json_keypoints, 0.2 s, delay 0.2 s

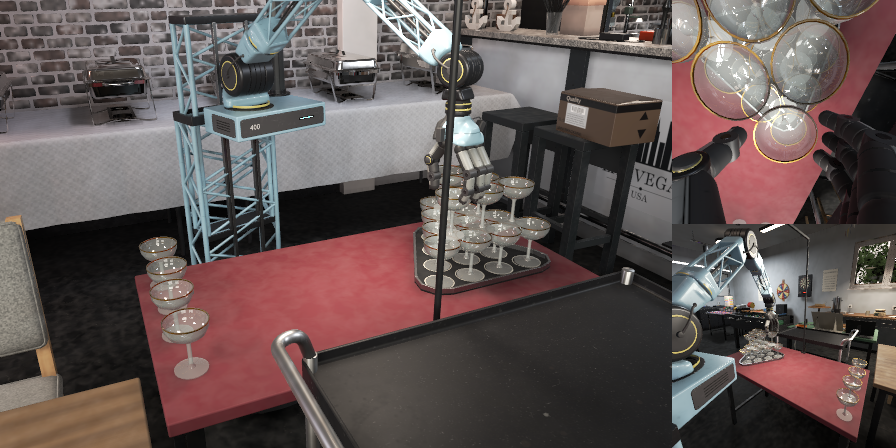R 853 63 242, 4 -2 -100, 100 -6 4, 102, tips 0 -62 176, 30 54 178, 0 63 178, -30 55 179. Base. Camera 1633 -997 689, -70 61 -39, 66 75 -1
{"arm": {"points": [848.0, 65.6, 362.4, 791.7, 66.8, 240.2, 913.4, 59.7, 244.8], "thumb": [0.0, -62.5, 175.7], "index": [30.3, 53.8, 178.4], "middle": [0.0, 62.9, 178.0], "ring": [-30.3, 54.6, 178.6]}, "base": [0.0, 0.0, 0.000]}

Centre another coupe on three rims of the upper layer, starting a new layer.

{"arm": {"points": [828.3, 9.6, 390.2, 771.8, 16.5, 268.2, 892.7, -1.3, 272.4], "thumb": [0.0, -62.4, 175.8], "index": [30.3, 54.2, 178.4], "middle": [0.0, 63.3, 178.2], "ring": [-30.3, 54.4, 178.6]}}
